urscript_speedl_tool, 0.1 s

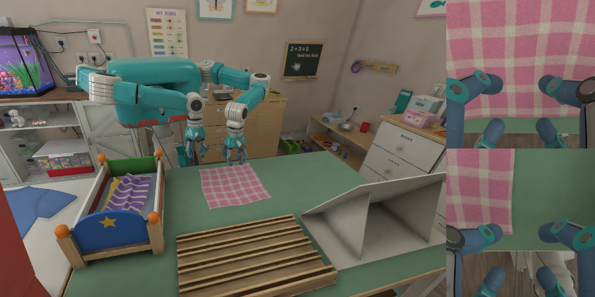R -102 442 727, -1 100 -3, -86 1 51, 46, tips 0 -30 123, 29 0 123, 0 30 123, -30 0 123. L 59 469 720, 1 100 -1, -52 0 -86, 46, tips 0 30 123, 29 0 123, 0 -30 123, -29 0 123. Base. Camera 546, 1 50 87, 100 -3 0

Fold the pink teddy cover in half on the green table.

speedl(in_tool([-0.038, -0.053, 0.052, -0.03, -0.06, 0.00]), a=5) # right
rq_move(162) # right
set_thumb([0.000, 0.000, 0.000]) # right
set_index([0.000, 0.000, 0.000]) # right
set_middle([0.000, 0.000, 0.000]) # right
set_ring([0.000, 0.000, 0.000]) # right
speedl(in_tool([0.034, -0.105, -0.001, -0.03, -0.04, 0.00]), a=5) # left
rq_move(163) # left
set_thumb([0.000, 0.000, 0.000]) # left
set_index([0.000, 0.000, 0.000]) # left
set_middle([0.000, 0.000, 0.000]) # left
set_ring([0.000, 0.000, 0.000]) # left
set_base([0.000, 0.000, 0.00])
